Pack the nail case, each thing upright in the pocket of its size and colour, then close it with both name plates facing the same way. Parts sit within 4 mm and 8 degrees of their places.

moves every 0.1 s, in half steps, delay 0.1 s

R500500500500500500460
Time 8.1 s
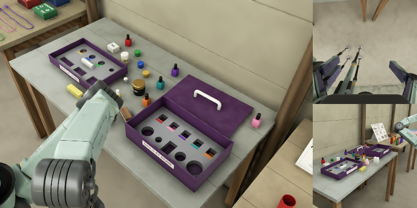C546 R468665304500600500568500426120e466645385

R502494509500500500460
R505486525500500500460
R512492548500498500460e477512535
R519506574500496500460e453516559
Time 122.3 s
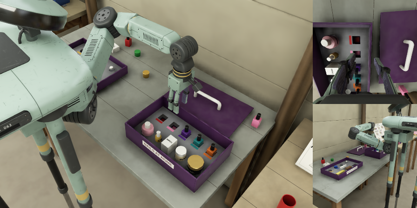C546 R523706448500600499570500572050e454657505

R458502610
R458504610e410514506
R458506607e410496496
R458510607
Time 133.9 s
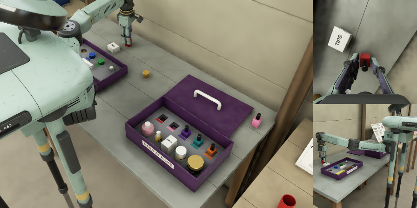C546 R466725583499600500536500593028e415673509

hold
hold
R500500500500500500494
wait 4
R504486489
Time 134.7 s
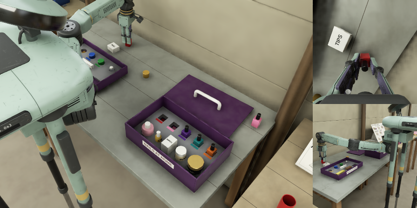C546 R466725583499600500536500593027e415673509

R509472471500502500500
R519468442500506500500
R527474418499508498500
R531480402499508498500
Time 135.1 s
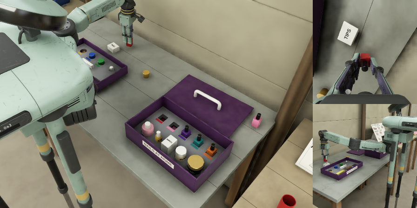C546 R470719572499600501539499592027e408669506

R532480396497508500500
R534480392497510500500
R535480393497510500500
R535480393497510500500
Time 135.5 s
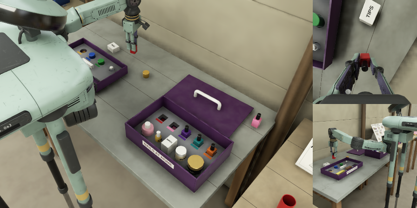C546 R476716553499600501544499590027e402667503

R536480392497510500500
R535480393497508500500
R536480392497508500500
R535480393497510500500
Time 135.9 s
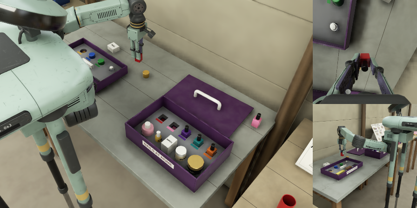C546 R483711530499600501550499587027e399663501

R535480393497510500500
R535482393497508500500
R536480395497508500500
R536480395497510500500
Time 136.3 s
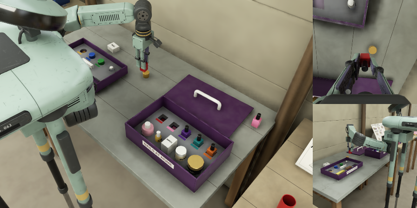C546 R491707506499600501556500583027e402657500

R536480392497510500500
R537480389500510500500
R536480392500510500500e555476508
R536480392497510500500e568500521
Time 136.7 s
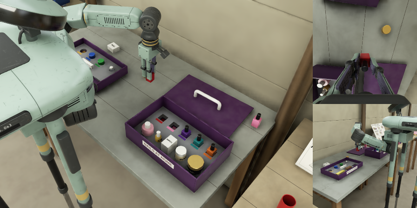C546 R497703486499600501561499579027e408653501

R538480394497508500500e575500520
R536482392497510500500e580488510
R533486395499510498500e589496511
R533494400499508498500e592500508
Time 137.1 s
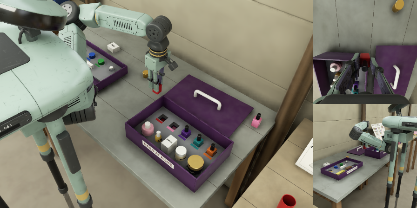C546 R505700464499600501566500575027e423650504

R527506418497506500500e586512508
R520530443498506501500e569530512
R511552467e543538516
R505566488e519534513
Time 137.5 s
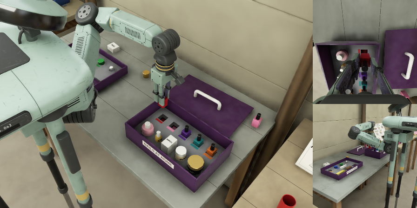C546 R510705448499600501570500572027e442655506

R502566496499500498500e503526510
R500554500e499522508
R500536500
R500516500
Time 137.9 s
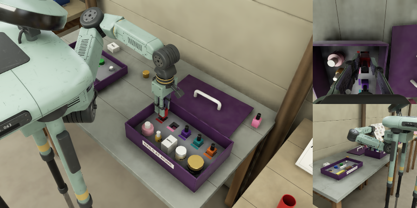C546 R510716448499600500570501572027e443659508

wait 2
R500500500
hold
R500502500
R500504500
R500506500
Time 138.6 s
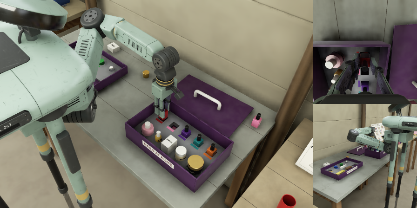C546 R510717447499600500570500572027e443660508

R500510500
R500512500
R500512500
R500510500
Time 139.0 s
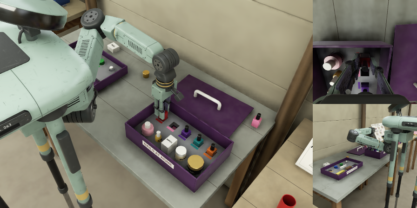C546 R510719447499600500570501572027e444660508

R500510500
R500512500
R500512500
R500510500
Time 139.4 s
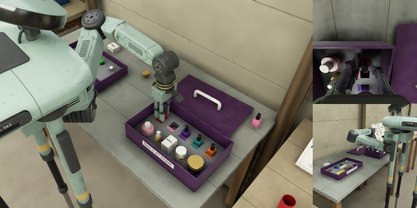C546 R510722447499600500570501572027e444662509

R500508500
hold
hold
R500502500500500500510
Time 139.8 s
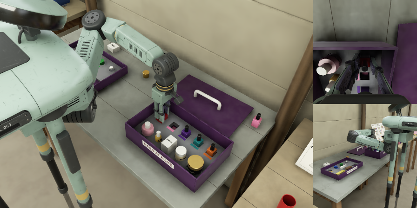C546 R510723447499600500570500572027e444662509

hold
hold
hold
hold
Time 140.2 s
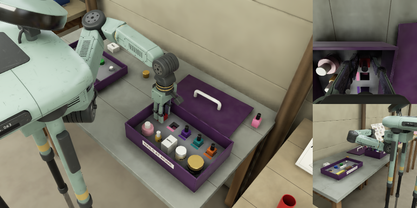C546 R510723447499600500570500572037e444662509

hold
R500478500
R500454500
R503432500500502500500
R508424501500504500500
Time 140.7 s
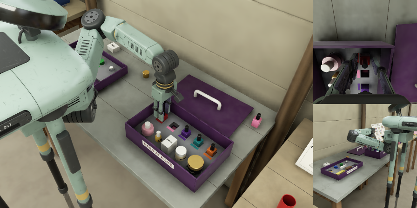C546 R510719447500600500570500572037e443660508

R526438499501512502500
R548460498501520502509
R571482497501530502500
R582496498503536500500
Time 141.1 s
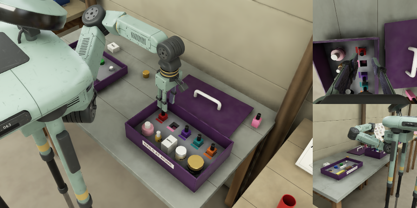C546 R517706447499600501577500564039e452655505

R590502497504540499500
R590502497504540499500
R590502497504540499500
R592502497504540499500
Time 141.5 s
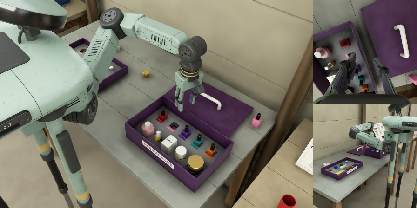C546 R535705447499600503592500540046e469657501

R592504497503540497500
R590504497503538497500
R591506498504540499500
R590506497504540499500
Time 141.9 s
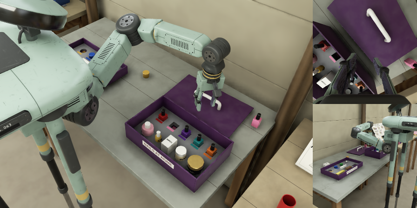C546 R554706446500600505599499512046e484660494

R590508497503540497500
R591508498503540497500
R592508497503540497500
R592508497504540499500
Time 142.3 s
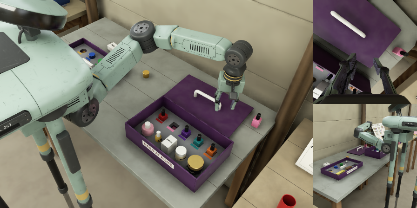C546 R573707445502600507599500483046e497662485

R591506498506540498500
R590506497505540496500
R584508496503536497500
R575508499503532497500
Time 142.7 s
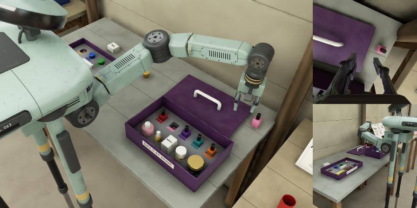C546 R591709444504600508590500456046e508664472

R562510499503528497500
R548510501503520497500
R527508501503512497500
hold
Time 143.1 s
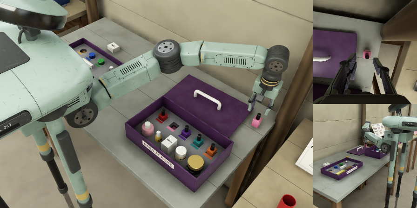C546 R603710444505599509581501441046e514666462

hold
hold
R499520498
R497540497500500500491
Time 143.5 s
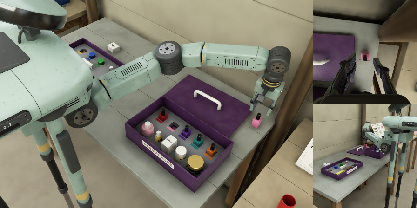C546 R604711444506599509580500440046e514667463

R499554498
R500552500
R500540500
R500528500
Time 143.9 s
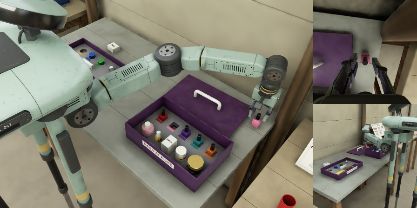C546 R603720444506599509580501440037e514671465

R500514500
hold
hold
R500500500500500500485
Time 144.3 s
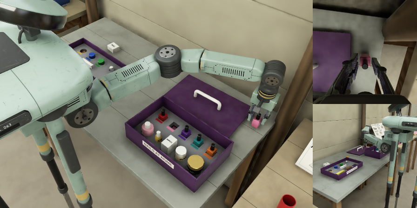C546 R603724444506599509580501440037e514672466

hold
hold
hold
hold
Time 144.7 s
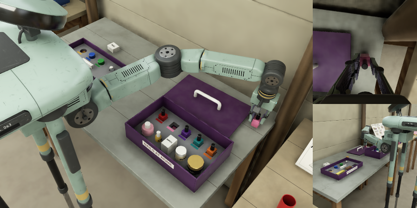C546 R603724444506599509580501440027e514672466

hold
R500500500500500500494
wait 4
R489482499
R472466498500502500500
R444456496
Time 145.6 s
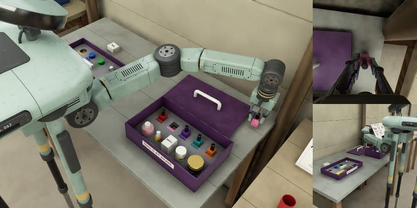C546 R601720444507599510580500440027e512670468

R420458493498504501500
R401458493498504501500
R396460492498504501500
R389462490500504503500
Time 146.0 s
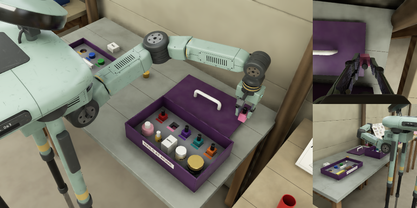C546 R585713442508599509578500438027e504666478

R389462490498504504500
R392462491498506504500e440488547
R392462491e440488541
R392466491500504503500
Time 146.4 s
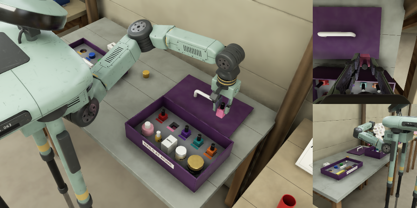C546 R559704440508599509576499435027e487661492

R389466490500504503500
R387474489498506504500
R387484489498506504500
R394494491
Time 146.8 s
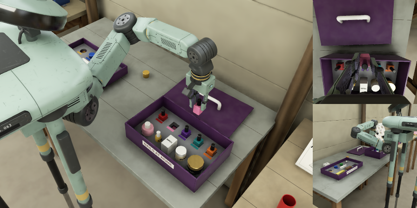C546 R539699438508599508574500432027e476658498

R404506493500504503500
R434530494
R462552496
R485564497
